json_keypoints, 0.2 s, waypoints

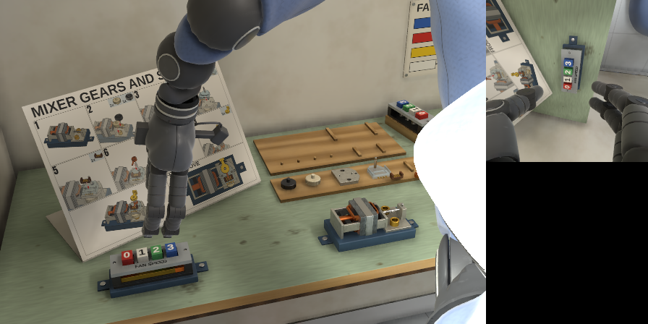R 565 -324 168, 32 -6 -95, -48 85 -21, 80, tips 0 -52 176, 15 50 178, -15 50 178. Base. Camera 184 333 662, 29 -82 -50, -95 -31 -5
{"arm": {"points": [526.0, -316.8, 281.2, 588.3, -366.1, 178.3, 540.8, -281.2, 157.1], "thumb": [0.0, -51.6, 176.5], "index": [15.2, 50.4, 178.1], "middle": [-15.2, 50.5, 178.2]}, "base": [0.0, 0.0, 0.000]}

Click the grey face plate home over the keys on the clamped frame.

{"done": true}
